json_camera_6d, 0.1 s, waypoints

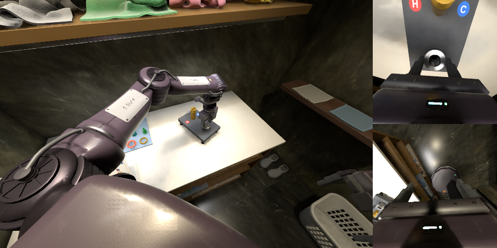R 408 220 328, 0 64 77, 3 77 -64, 110. L 122 -2 768, 0 64 77, 74 -51 43, 56. Base. Camera 688, 0 -64 -77
{"right": {"position": [0.408, 0.220, 0.328], "rotation": [1.000, -0.023, 0.015, 0.027, 0.767, -0.641], "gripper": 0.110}, "left": {"position": [0.122, -0.002, 0.768], "rotation": [-0.670, -0.572, 0.473, 0.743, -0.514, 0.430], "gripper": 0.056}, "base": [0.000, 0.000, 0.000]}

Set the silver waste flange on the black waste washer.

{"right": {"position": [0.408, 0.220, 0.328], "rotation": [1.000, -0.026, 0.014, 0.029, 0.766, -0.642], "gripper": 0.110}, "left": {"position": [0.123, -0.002, 0.769], "rotation": [-0.670, -0.589, 0.451, 0.742, -0.515, 0.428], "gripper": 0.046}, "base": [0.000, 0.000, 0.001]}
